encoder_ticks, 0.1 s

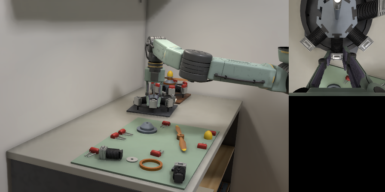R joints -39 96 86 93 83 94 16, 764 -76 60, 0 -1 -100, -94 -33 0, 31. Torso joints 617. Base. Camera 260 1296 442, 36 -90 -24, -92 -38 5
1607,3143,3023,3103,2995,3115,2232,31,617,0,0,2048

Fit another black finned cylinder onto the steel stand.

1606,3142,3024,3103,2996,3114,2232,48,617,0,0,2048
